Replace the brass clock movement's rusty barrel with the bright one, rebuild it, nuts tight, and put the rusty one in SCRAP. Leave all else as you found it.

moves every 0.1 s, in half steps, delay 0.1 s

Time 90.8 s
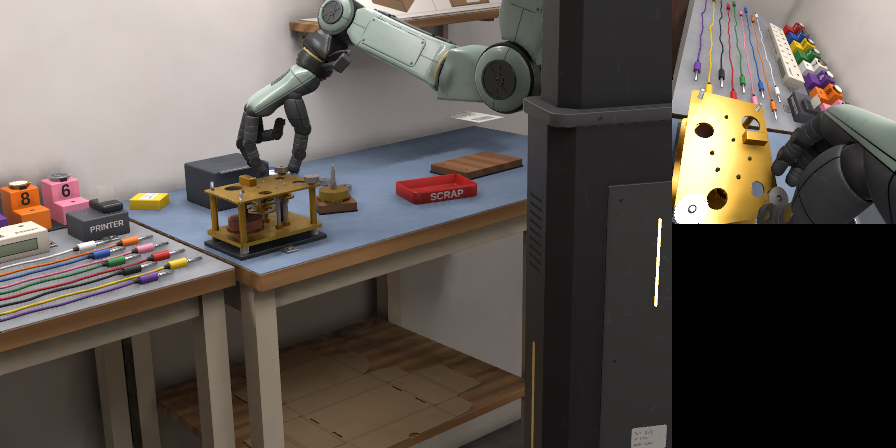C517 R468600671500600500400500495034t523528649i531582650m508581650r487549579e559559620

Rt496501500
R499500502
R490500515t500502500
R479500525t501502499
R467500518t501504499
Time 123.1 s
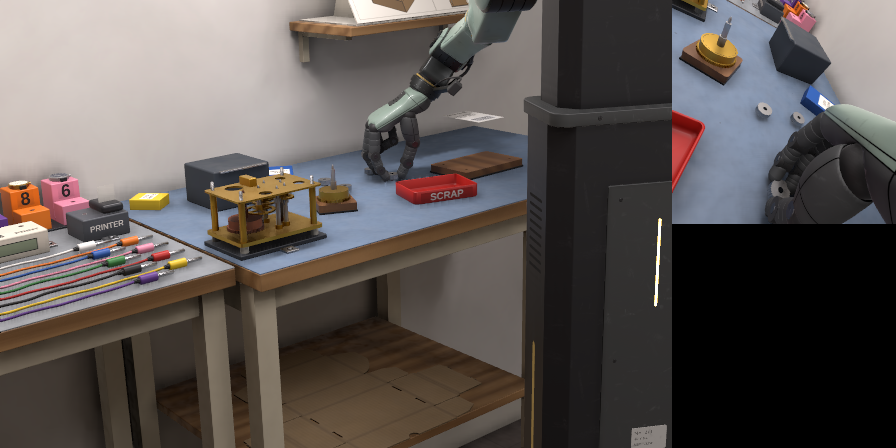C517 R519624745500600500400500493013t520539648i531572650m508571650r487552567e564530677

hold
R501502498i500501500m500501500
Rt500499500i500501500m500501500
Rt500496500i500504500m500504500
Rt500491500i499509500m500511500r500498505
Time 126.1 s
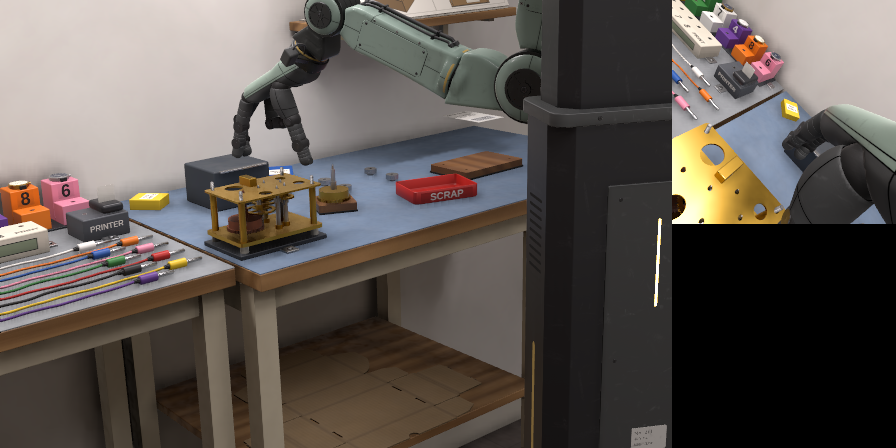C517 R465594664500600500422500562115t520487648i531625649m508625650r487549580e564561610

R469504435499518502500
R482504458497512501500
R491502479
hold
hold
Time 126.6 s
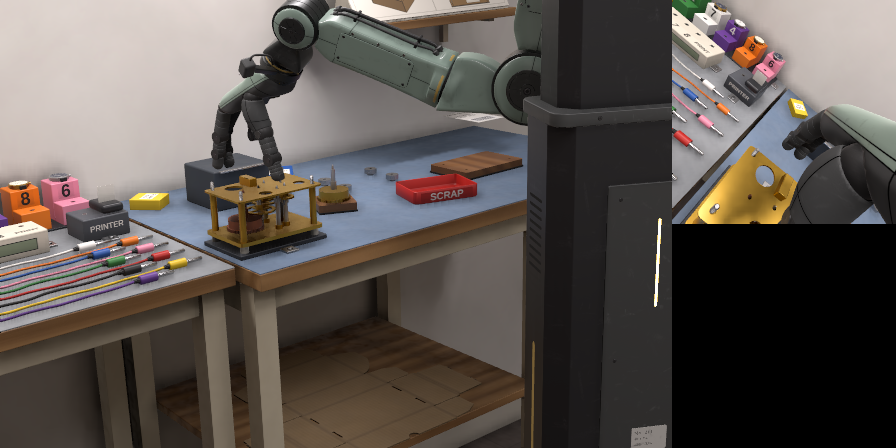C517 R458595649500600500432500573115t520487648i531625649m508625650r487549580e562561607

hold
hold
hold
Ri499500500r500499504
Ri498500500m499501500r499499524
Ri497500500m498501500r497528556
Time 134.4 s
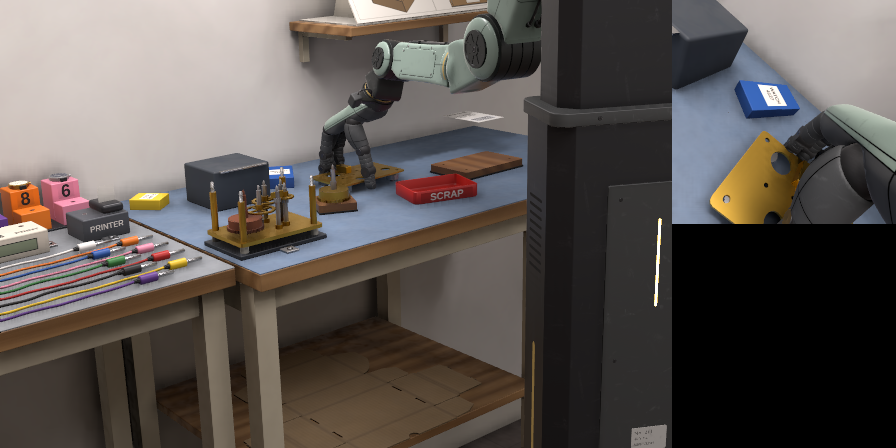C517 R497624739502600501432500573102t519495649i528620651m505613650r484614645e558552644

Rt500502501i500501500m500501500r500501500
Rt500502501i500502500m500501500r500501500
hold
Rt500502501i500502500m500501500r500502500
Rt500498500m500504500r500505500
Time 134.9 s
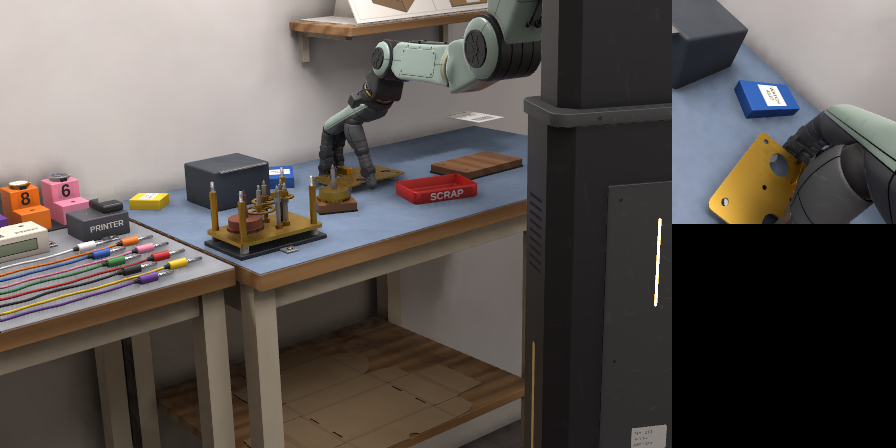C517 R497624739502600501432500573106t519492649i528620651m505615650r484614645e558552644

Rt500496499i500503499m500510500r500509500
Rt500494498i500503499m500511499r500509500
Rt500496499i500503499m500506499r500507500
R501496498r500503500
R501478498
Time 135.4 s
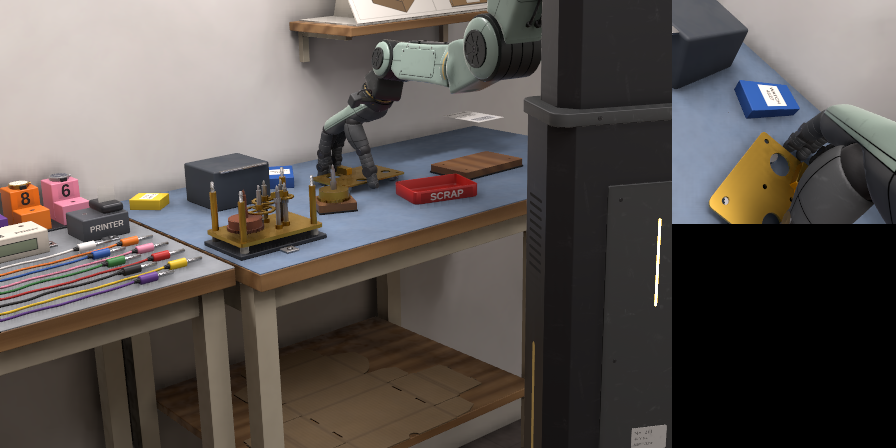C517 R497624739502600501432500573115t519487647i528624649m505626650r484625645e558552644

R501460498i499501500
R495454488501502498500
R489460471503502499500
R479464443505502498500
R469464415507504495500
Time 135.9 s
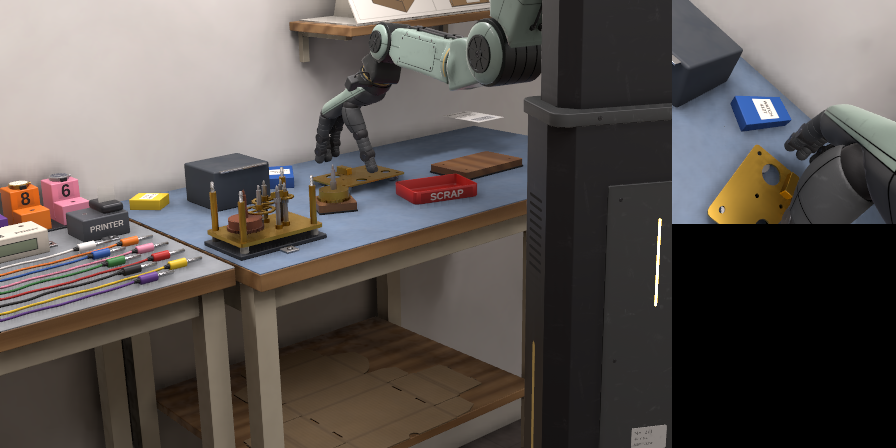C517 R496615736502600502432500574115t519487647i527626649m505626650r484626645e559554639

R464462396510506494500
R460460389513508493500
R463460389514510492500
R466462392514510492500
R466466395514510492500
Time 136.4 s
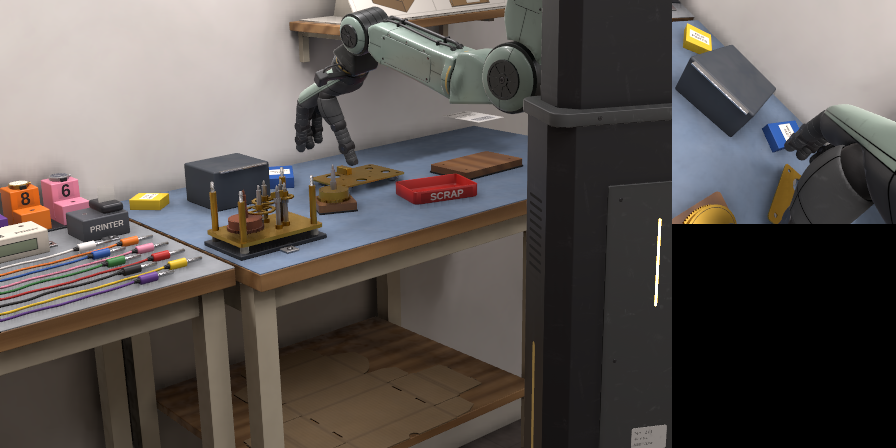C517 R487603709508599513437495578115t519487647i527626649m505626650r484626645e563560619

R467468393514510492500
R467468390511508492500
R463470389508508493500
R462472386507506492500
R461474383506506494500
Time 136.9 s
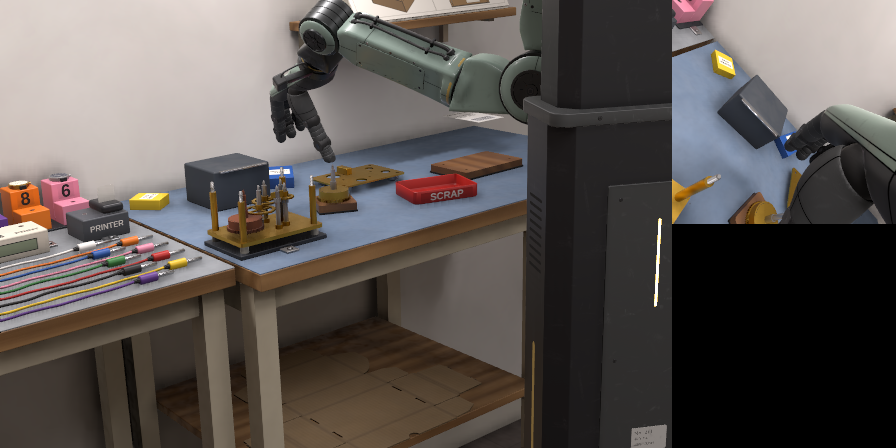C517 R478594680516596525444488582115t519487647i527625649m505626650r484626645e566562608

R463476389505506496500
R467480402503504495500
R473486424502502496500
R481492446499502497500
R490494469499500497500
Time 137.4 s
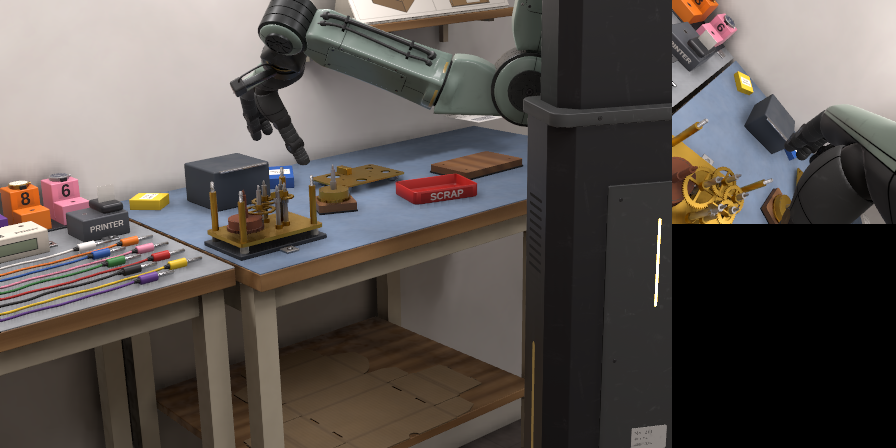C517 R470588653521593530448485584115t519487647i527625649m505626650r484626645e560561605

hold
hold
hold
hold
Rm500498500
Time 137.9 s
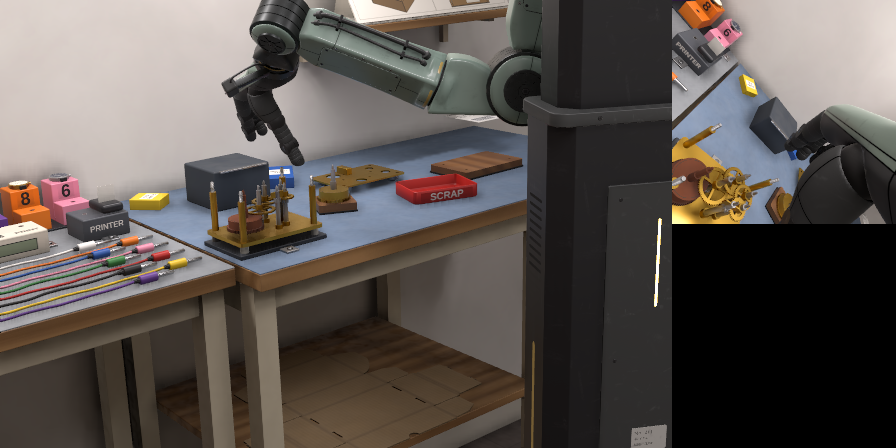C517 R468587649522593529448486584115t519487647i527625649m505626650r484626645e558561604

Ri498500500m500482500r500491501
Ri495500500m501445482r500455495
Ri494500499m502437458r502427464
Ri495500499m502453445r503439441
Rm502482461r503472448
Ri499500500m501495482r501496472
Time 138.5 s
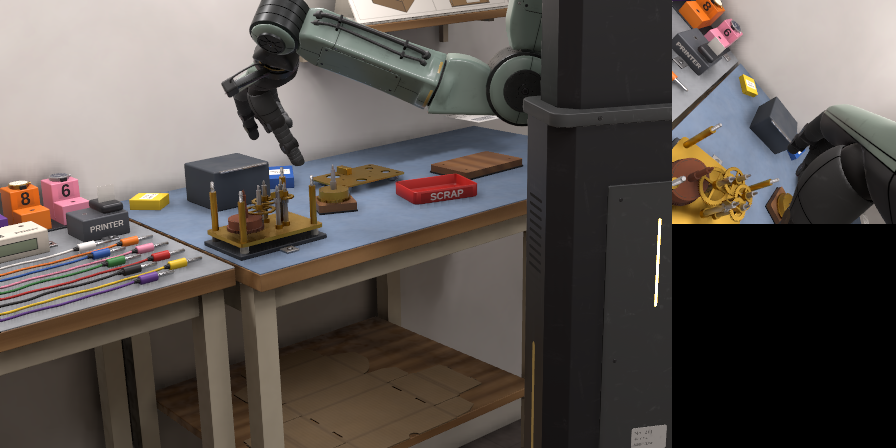C517 R468587649522593529448486584085t519487647i521625648m507557608r485552610e558560604

Rr500500490
Rr500500495
R500502500t500503501i500490502m500500499
R500504500t501506501i500487502
R500506500t500509501i500486501
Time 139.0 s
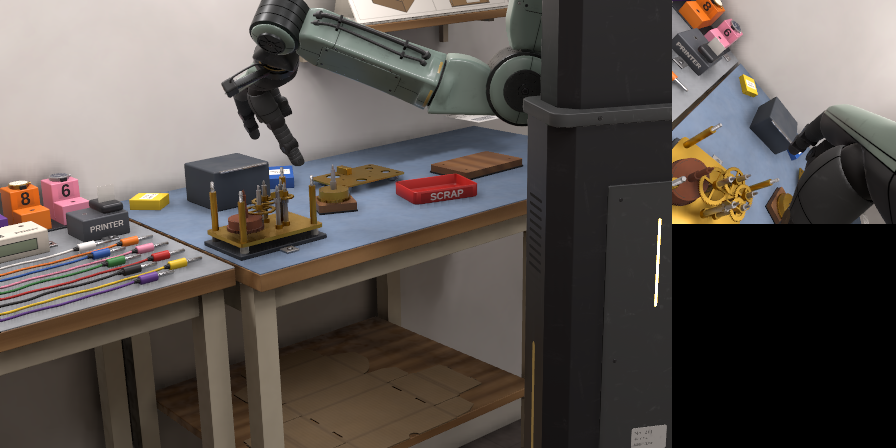C517 R468587649522593529448486584081t519487648i520622649m508552590r486548580e558560604

R500506500t500510500i500489500
R500506500t500510500i500490500
R500506500t500510500i500490500
R500506500t500511500i500489500
R501506498t500511500i500489500
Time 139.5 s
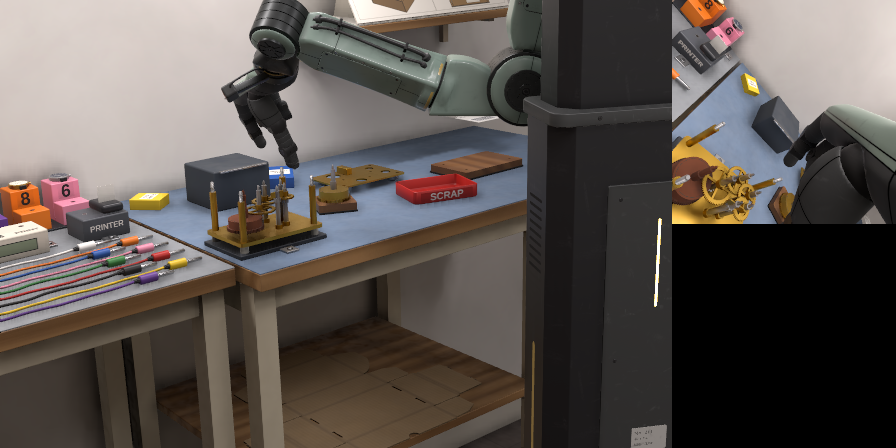C517 R468589649522593529448486584055t520503649i520602650m508552590r487548580e558561604

R501508498t500511500i500489500
R500508500t500511500i500489500
R500506500t500511500i501489500
R500506500t500510500i501489500
R500506500t500510500i500495500
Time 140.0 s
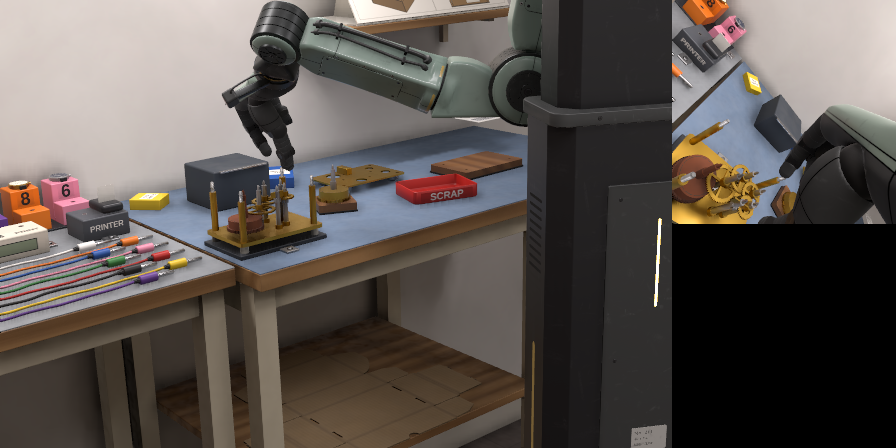C517 R468591649522593529448486584029t520520649i520584650m508552589r487548580e559561604

R500506500t500510500i500495500
R502506501t500511500i500496500
R502506501t500502499i500495499
R500506500t501508498i502487497m500500497r500501497
R500506500t500501500i500499500m500500501r500501500
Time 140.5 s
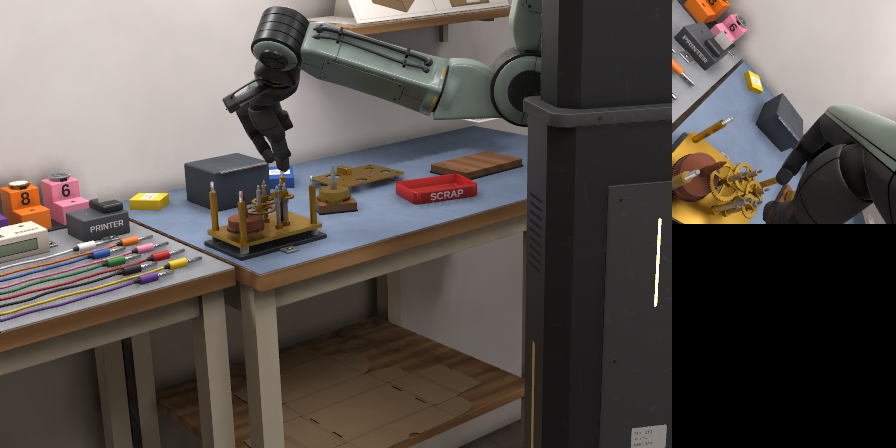C517 R468593649522593529448486584010t520535649i521575650m508552589r487548580e559561604

R500506500t500502501m500500501r500500501
R500506500t499499501i499503501
R500506500t500509497i501491497m500500497r500500498
R500508500t500501500i500502500m500500499r500500499
R500506500m500500501r500500501
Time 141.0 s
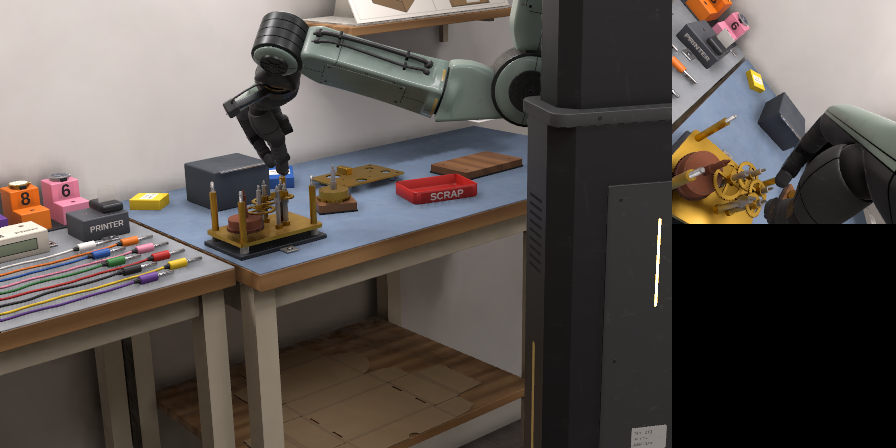C517 R468594649522593529448486584003t520539648i522570649m508552589r487548579e560561604

R500506500r500500501
R500506500
R500506500
R500506500
R500506500
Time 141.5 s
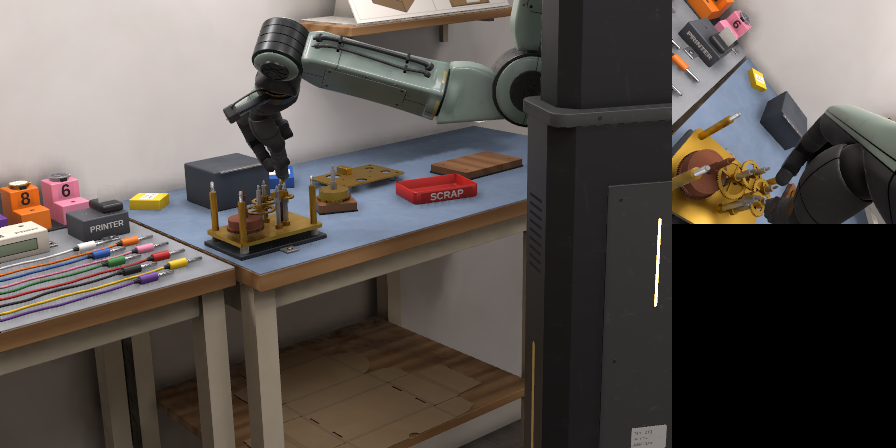C517 R468596649522593529448486584006t520538649i521574650m508553590r487549580e560561604

R500506500
R500506500
R500508500
R500508500
R500506500
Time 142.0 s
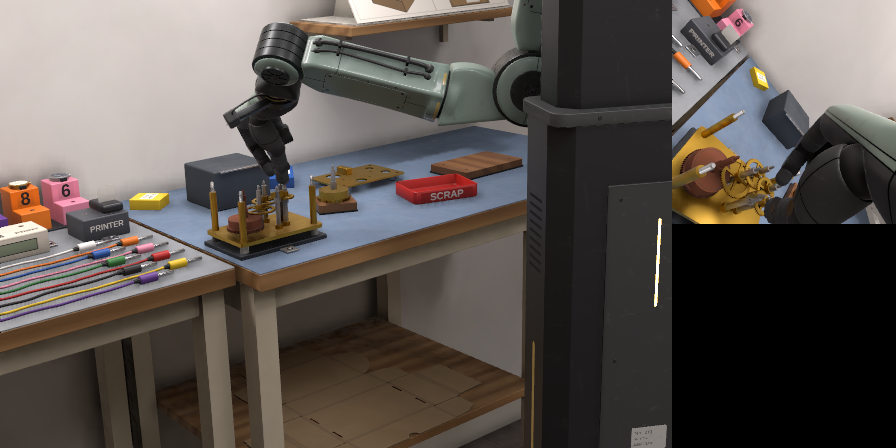C517 R468598649522593529448486584007t520538649i521574650m508553590r487549580e560561604

R500504500
R500504500
hold
hold
hold
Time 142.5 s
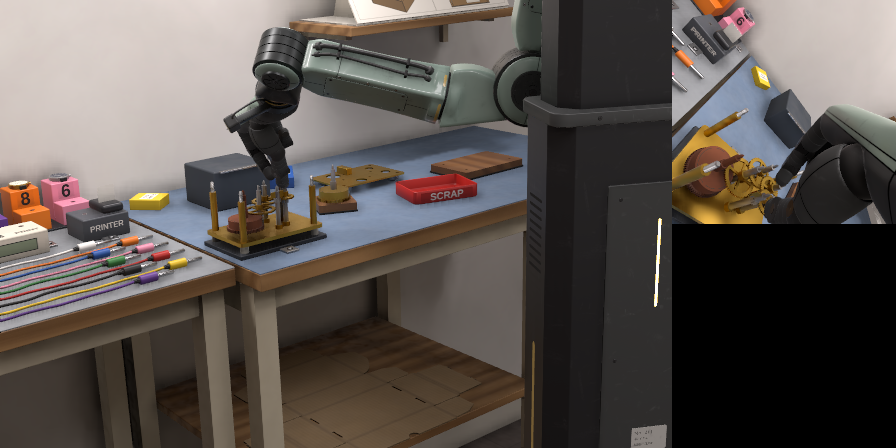C517 R468599649522593529448486584007t520538649i521574650m508553590r487549580e560561604

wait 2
R500514500
R500526500
R502526501
R500522500
hold
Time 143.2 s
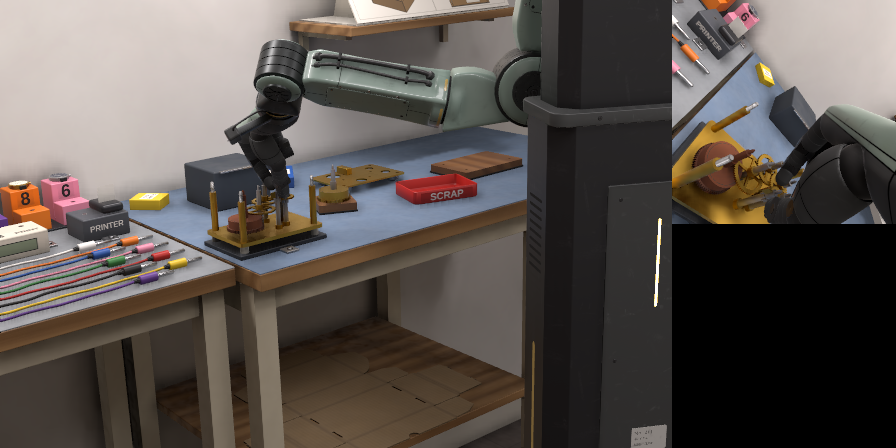C517 R468604649522593529448486584007t520538649i521574650m508553590r487549580e561561604

R501504498
hold
hold
R501498503
Rt500502500
Rt500506500i500497501
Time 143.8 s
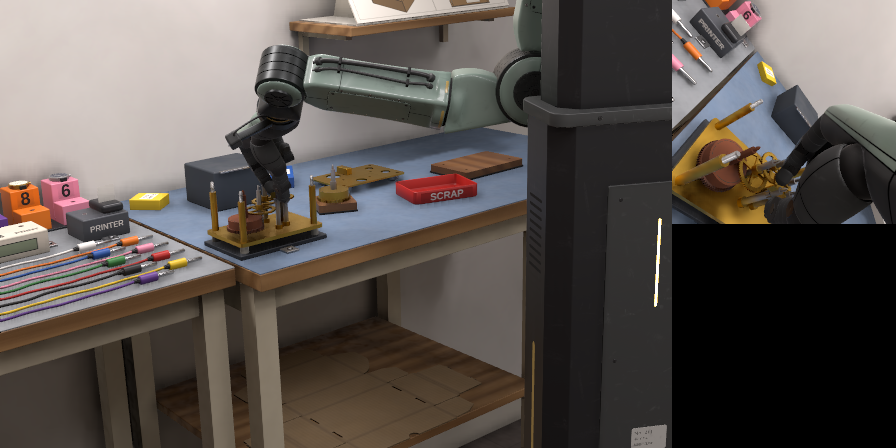C517 R468605649522593529448486584007t520538649i521574650m508553590r487549580e561561604

hold
Rt500505500i501495500
Rt500505500i501493500
Rt500505500i501494500
Rt500501499i500498499
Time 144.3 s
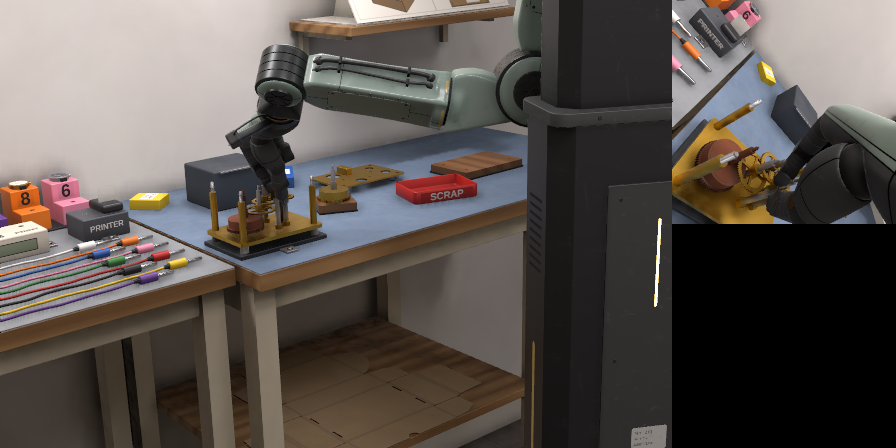C517 R468605649522593529448486584000t520544649i522569651m508553590r487549580e561561604

Rt501506498i501493497m500500498r500500499
Rt501512495i502488495m500499496r500500496
Rt501516494i502485494
Rm500500496r500500496
Rt502514495m500500496r500500497
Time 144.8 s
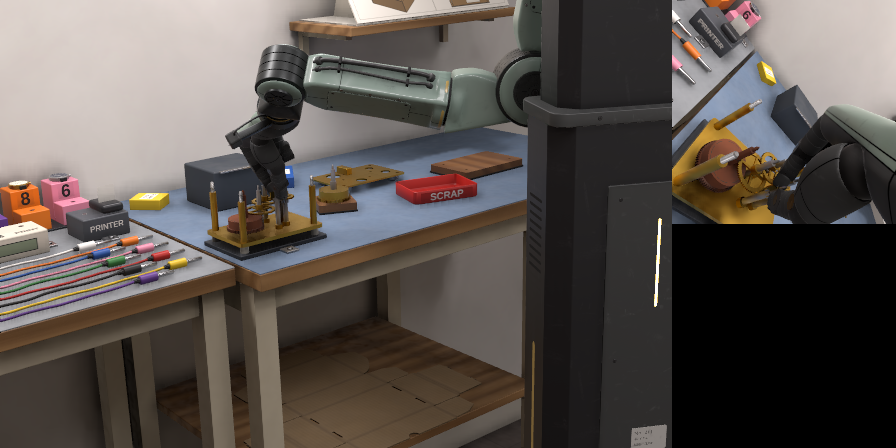C517 R468605649522593529448486584000t519546648i522567650m508552586r487549576e561561604

Rm500500496r500500497
R500498500m500500496r500501497
R500490500
R500480500m500500496r500501497
R501470498
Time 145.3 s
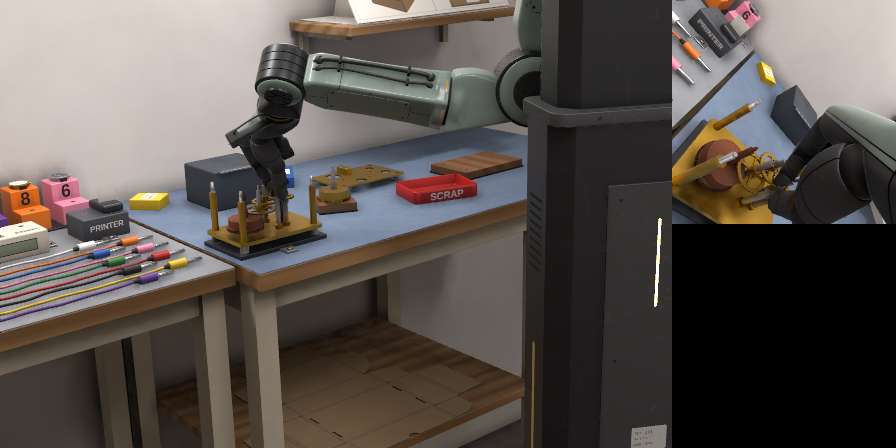C517 R468604649522593529448486584000t519546648i522567650m508552581r487550572e561561604

R501462498m500501497r500501497
R501448498
R500434500
R500430500m500501499r500501499
R506432506
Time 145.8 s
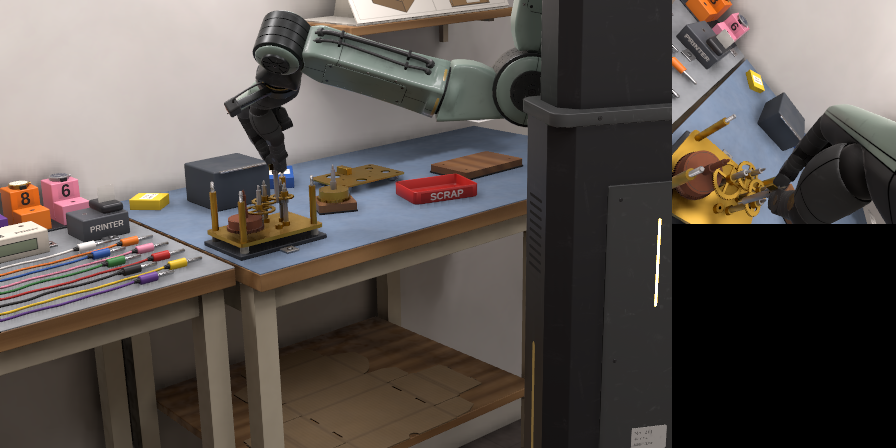C517 R468592649522593529447486584000t519546648i522567650m508553577r486551568e559561604

R529454525
R553476549
R574492565
R582500575
R585508578
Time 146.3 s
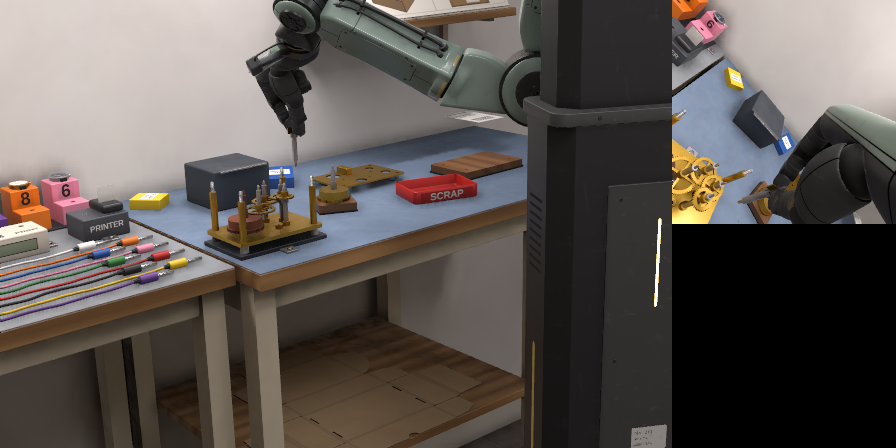C517 R479581658522593529447486584000t519546648i522567650m508554576r486552567e565562605

R584512580
R581514581
R578514582
R577514581
R575516580
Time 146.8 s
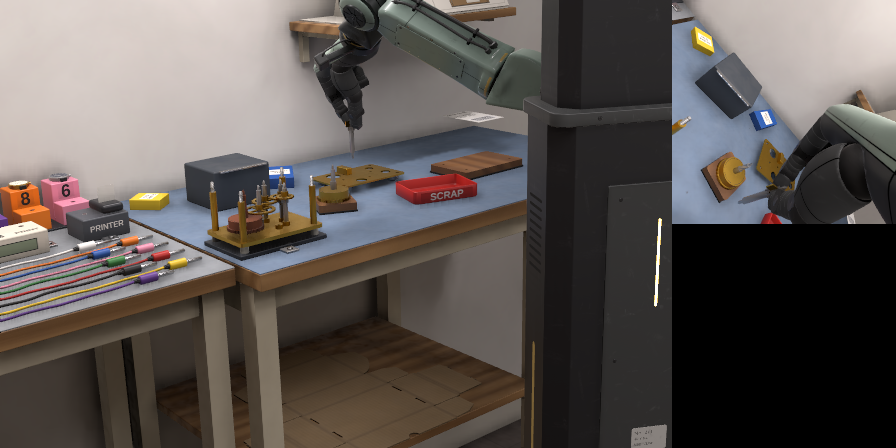C517 R502584680522593528447487584000t519546648i522567650m508554576r486552567e580562602

R575518580
R575518580
R575518580
R572518581
R574520582
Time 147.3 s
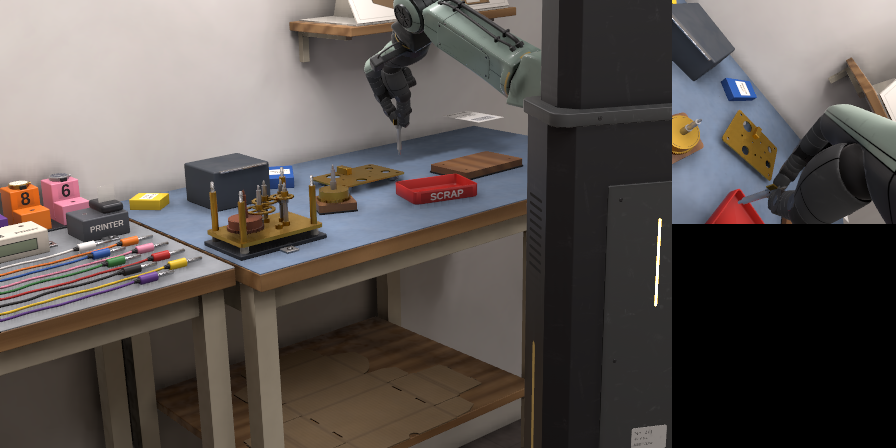C517 R523589702522593529447486584000t519546648i522567650m508554576r486552567e581562598

R577520583
R576520585
R576520585t503514495i502486495
R576518585
R578518586
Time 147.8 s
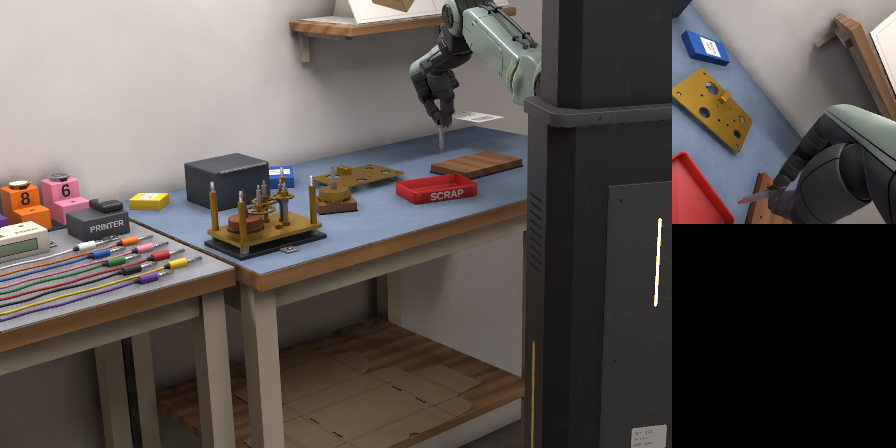C517 R544594725522593529447486584000t519546648i522567650m508554576r486552567e577562606

R579520584
R577518583
R577518583
R577518583
R575518580
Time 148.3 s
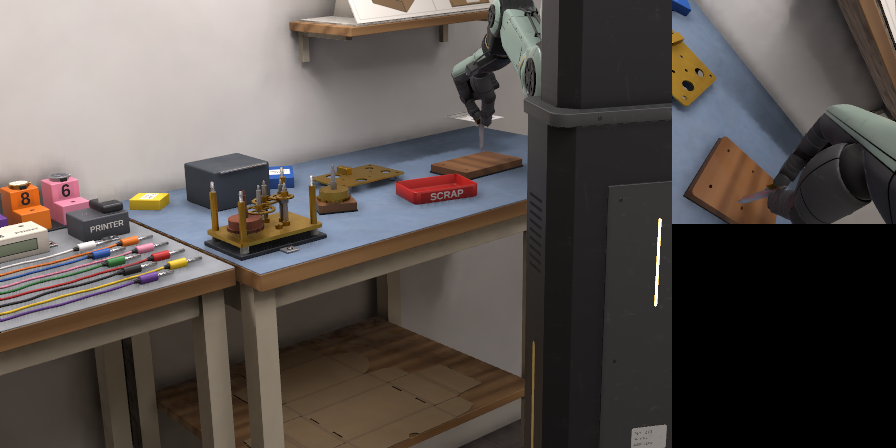C517 R566599748522593529448486584000t520546648i522567650m508554576r486552567e577560623

R571516575
R554512559
R537508541
R518504521
hold
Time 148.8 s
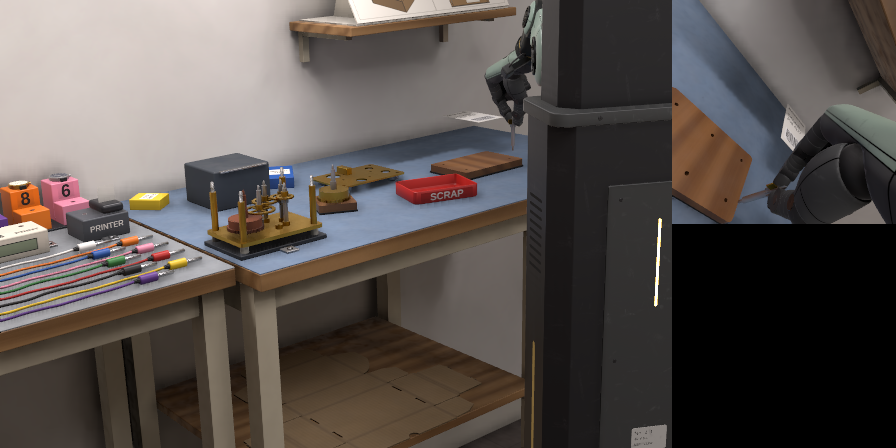C517 R583603766522593529448486584000t520546648i522567650m508554576r486552567e581555640

hold
hold
R500500500
R496500498
R483500486502500496500
